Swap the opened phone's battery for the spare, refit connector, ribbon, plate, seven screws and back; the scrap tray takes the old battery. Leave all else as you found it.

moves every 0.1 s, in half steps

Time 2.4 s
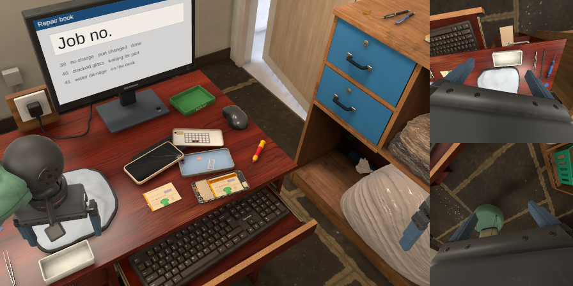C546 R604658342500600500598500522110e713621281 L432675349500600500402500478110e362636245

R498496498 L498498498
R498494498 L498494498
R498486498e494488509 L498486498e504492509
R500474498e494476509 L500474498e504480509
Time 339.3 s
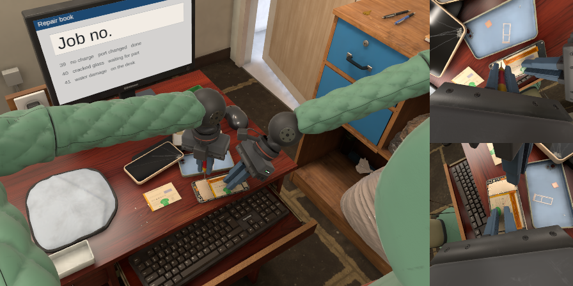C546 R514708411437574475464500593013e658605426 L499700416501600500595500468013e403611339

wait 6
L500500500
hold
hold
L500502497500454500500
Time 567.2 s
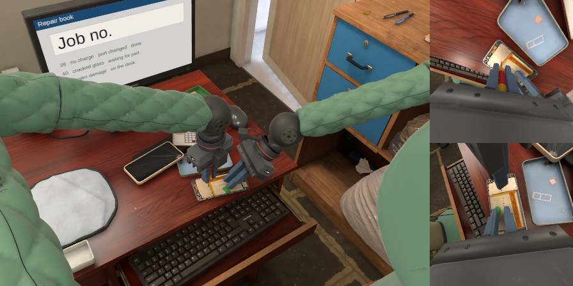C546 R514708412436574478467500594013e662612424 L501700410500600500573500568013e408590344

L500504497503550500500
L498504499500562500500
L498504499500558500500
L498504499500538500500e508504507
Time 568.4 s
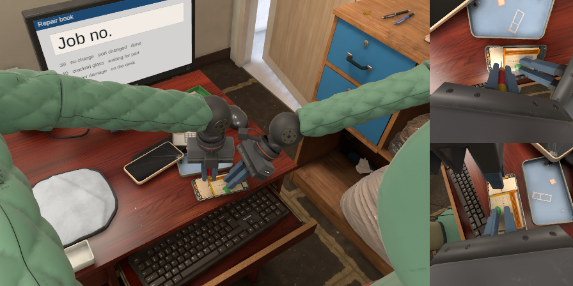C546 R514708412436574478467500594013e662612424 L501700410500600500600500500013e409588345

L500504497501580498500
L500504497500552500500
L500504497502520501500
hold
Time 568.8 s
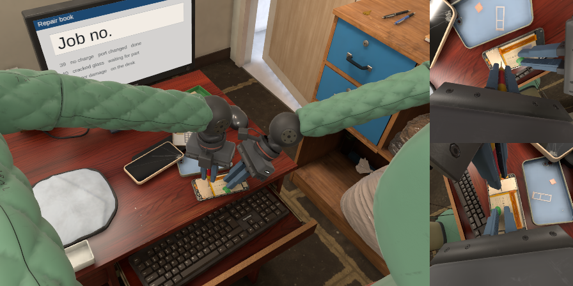C546 R514708412436574478467500594013e662612423 L501700410499600500595501470013e409588345

hold
L497500497
L497494497501494498500
L498494499500458500500e505500504
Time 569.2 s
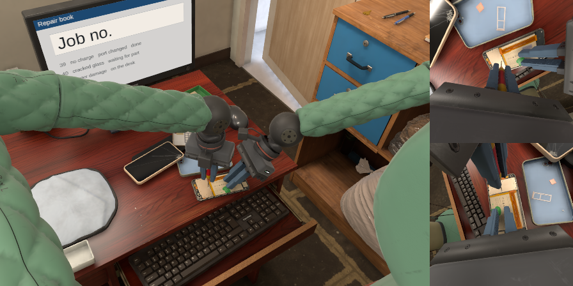C546 R514708412436574478467500594013e662612423 L501700410500600501597500474013e409588344

L500494497500420500500
L501496496500402500500e506508505
L500498497501398498500
L500498497500398500500e500514503
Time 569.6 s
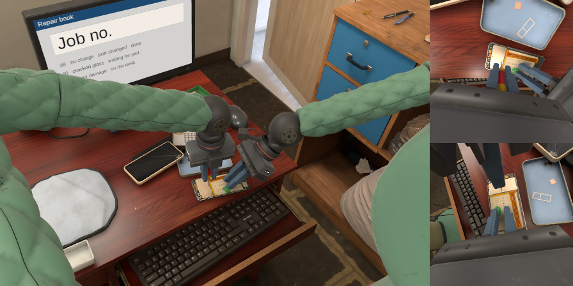C546 R514708412436574478467500594013e663613423 L501699410500600501590500543013e409588344

L498498499500396500500e500514503
L498496499500398500500e505510504
L500500497501398498500
L500494497501398498500e503508503
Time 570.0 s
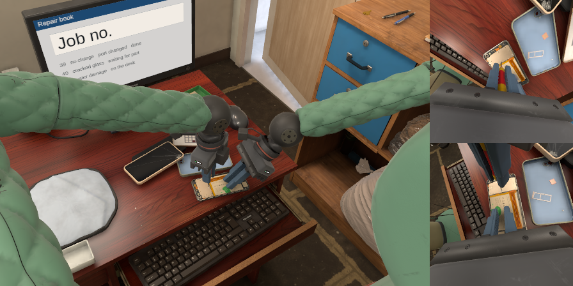C546 R514708412436574478467500594013e663613423 L501700410500600501537499593013e408589344

L500496497498398499500
L500498497498398499500e506510505
L500500497500398500500
L498496499500398500500
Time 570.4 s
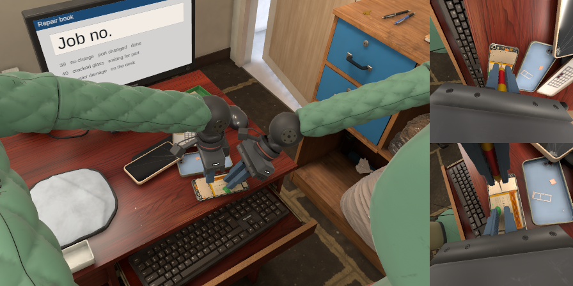C546 R514708412436574478467500594013e663613423 L501700410500600500474500596013e408589344

L500496497500402500500e500514503
L500500497500438500500
L498500499500478500500
L500506497500496500500
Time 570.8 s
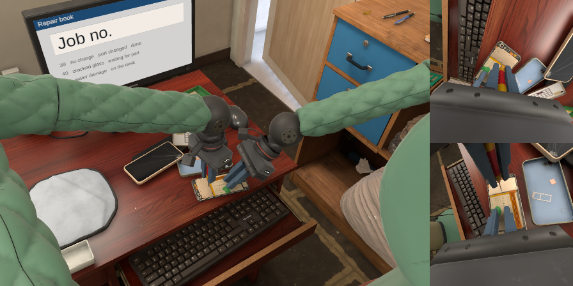C546 R514708412436574478467500594013e662611424 L501700410500600500433500574013e408590344

hold
L500500497
hold
hold
L500500497
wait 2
L500498497
L500496497
hold
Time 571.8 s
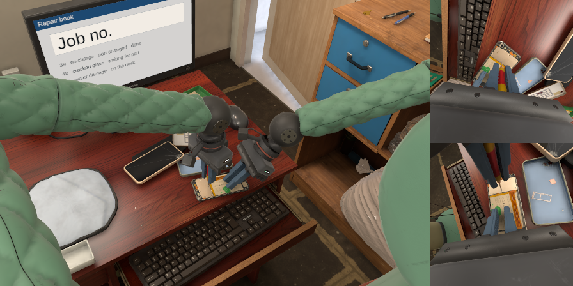C546 R514708412436574478467500594013e662611424 L501700410500600500433500574013e408591344

hold
L500498497
hold
L500500497
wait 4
L500502497499546502500e508506507
L500506497500592500500e508504507
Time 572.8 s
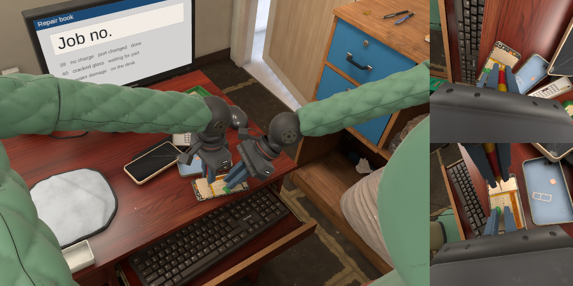C546 R514708412436574478467500594013e662611424 L501700410500600500442500581013e408590344

L500506497500612500500
L500506497500610500500e508508507
L500506497500580500500
hold
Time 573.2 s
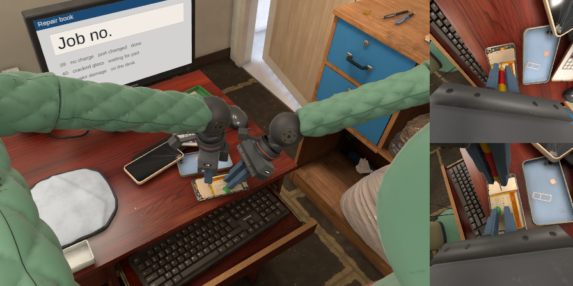C546 R514708412436574478467500594013e662612424 L501700410500600500512500599013e408589344

L500506497500508500500
hold
hold
L500496497
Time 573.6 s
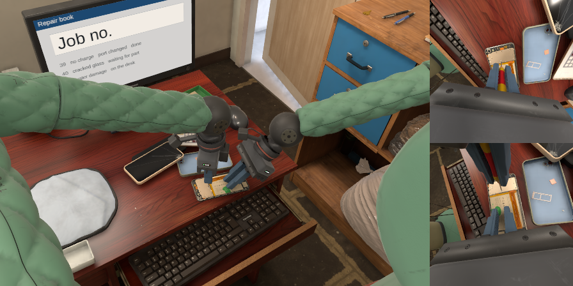C546 R514708412436574478467500594013e662612423 L501700410500600500513500599013e408589344

L498486496502502501500
L498480490511510509500
L491482479523518520500
L474488457532528533500
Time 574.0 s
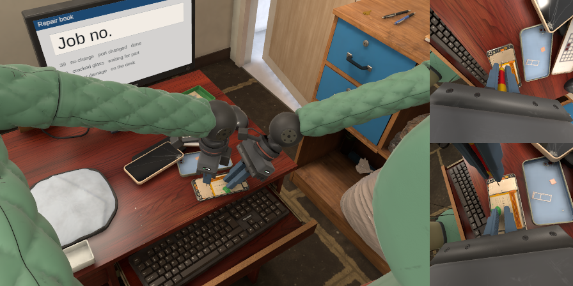C546 R514708412436574478467500594013e662612423 L500697407491599511523491597013e409584344

L454494437538534541500e514438502
L444498430536534541500
L441502431530528539500
L435508428525526538500
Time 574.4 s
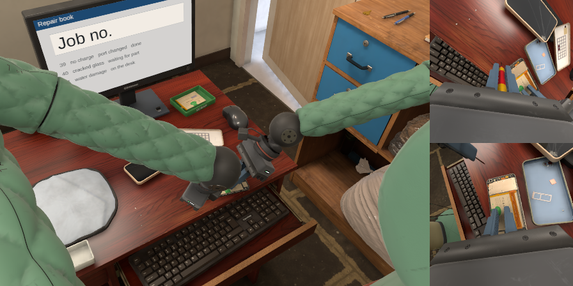C546 R514708412436574478467500594013e662612424 L490698394471589536546479586013e410573343

L434510430524524539500e473536485
L436514434523522541500e448586471
L435520431523520544500e442620463
L438524434525520551500e461618474
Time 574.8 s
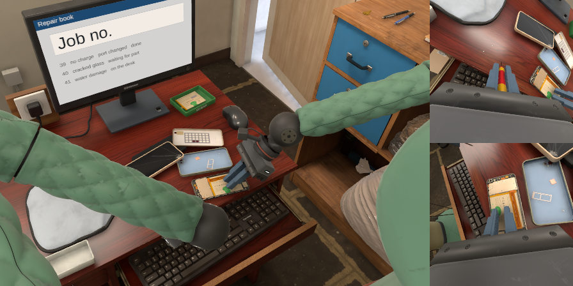C546 R514708412436574478467500594013e662612424 L475701379454567558568483572013e401586337

Re492510503 L443530438526520559500e490612494
L463528455524518555500e501608498
L483520474519512543500e504596495
L495514488509504523500e501560496
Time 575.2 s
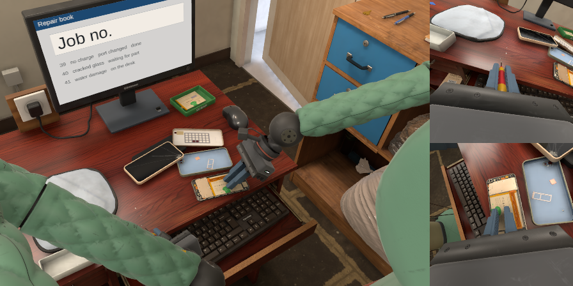C546 R514708412436574478467500594013e662612423 L468706371444541572578498562013e399608336

Le498524496
L498498499
L498500499500500500500
L498498499
hold
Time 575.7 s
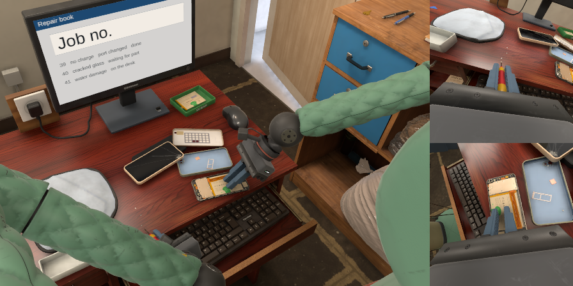C546 R514708412436574478467500594013e662612423 L468707371443538572578500562013e399611335

hold
L497502500e494508492
L496506502e489518485
Le492516488
L498502499500502500500
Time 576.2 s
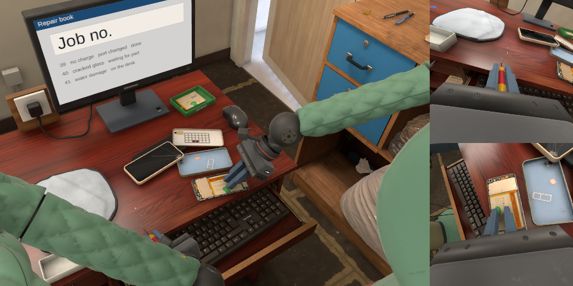C546 R514708412436574478467500594013e662612423 L467708371442537573578500562013e398613333

hold
hold
hold
L496498505e492502491
L493496508e483508480
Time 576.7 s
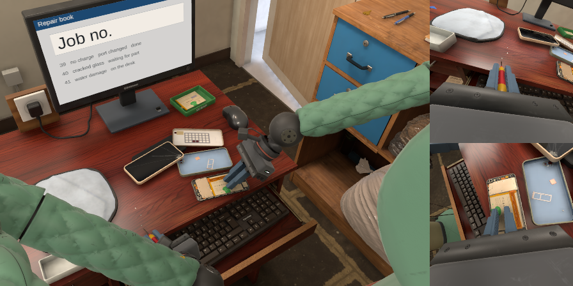C546 R514708412436574478467500594013e662612423 L467708371443537573579500562013e397613333

hold
L498496499
hold
hold
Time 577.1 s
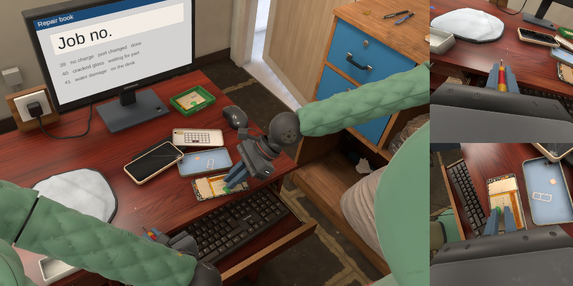C546 R514708412436574478467500594013e662612423 L467707372443538573579500562013e396614331

hold
hold
L498498499e491508489
Le484516481
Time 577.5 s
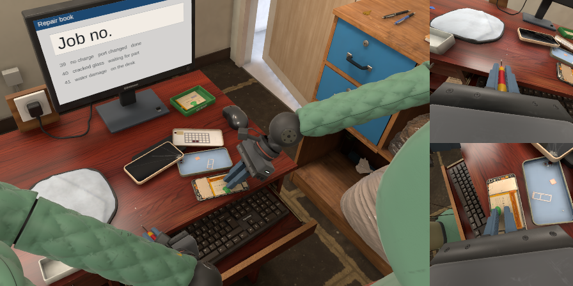C546 R514708412436574478467500594013e662612423 L466707372443538573579500562013e395615330

L497498500e486518480
Le484518478
Le486518480
L498498499e487522478
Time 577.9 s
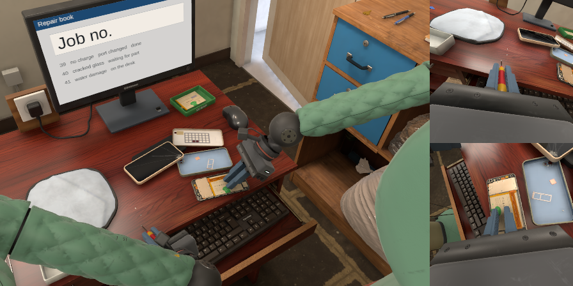C546 R514708412436574478467500594013e662612423 L466707373443538573579500562013e392619326

Le484522476
L497498500
Le494510489
hold
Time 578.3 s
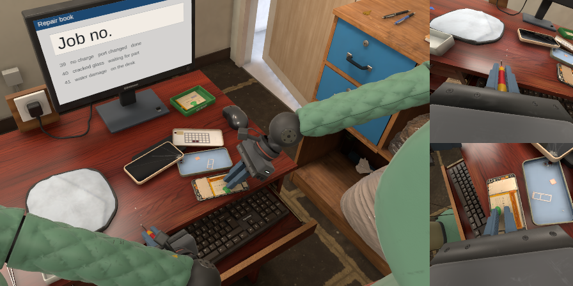C546 R514708412436574478467500594013e662612423 L466707373443538573579500562013e390622322

hold
hold
hold
hold
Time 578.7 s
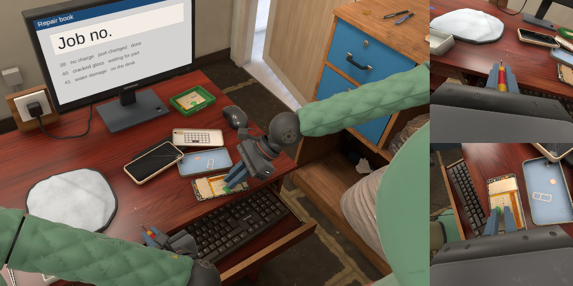C546 R514708412436574478467500594013e662612423 L466707373443538573579500562013e390623322

hold
L500492497e492504491
L500486497e489510482
L500488497
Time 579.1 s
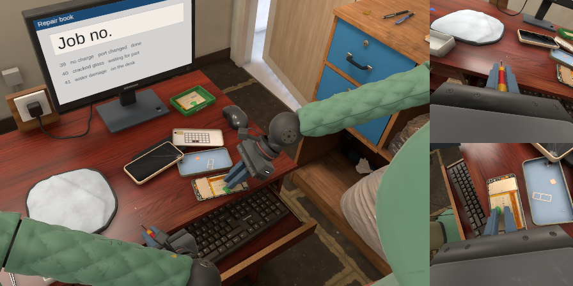C546 R514708412436574478467500594013e662612423 L466706373443538573579500562013e389624320

hold
hold
hold
hold
L500486503486496483500
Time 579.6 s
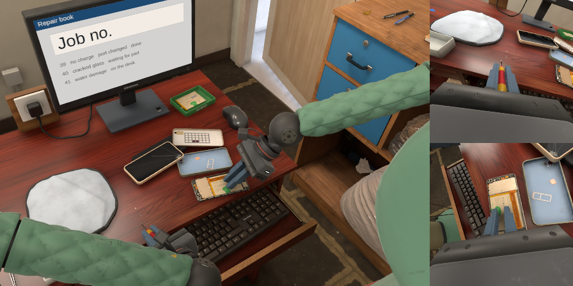C546 R514708412436574478467500594013e662612423 L466706373443539572579500562013e389624320

L502474507472492462500
L501468514462486446500
L506472518456482438500e451460437
L509472523453476433500e462466446
